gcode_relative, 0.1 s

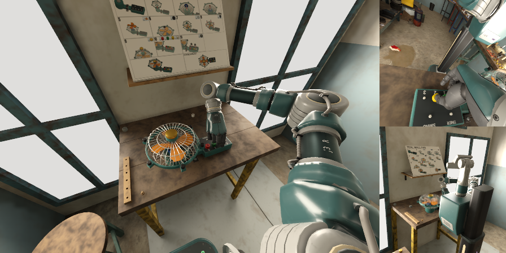R 378 -290 70, -7 -16 -98, -93 38 1, 14, tips 15 26 125, 15 68 126, 6 43 74, -10 41 66, -21 39 60. Base. Head -21 43. Camera 70 -34 490, 71 -26 -66, -36 -93 -2

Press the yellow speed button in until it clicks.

G91 G1 X0.3 Y0.2 Z-3.4 A0.0 B0.0 C0.0 S14.8
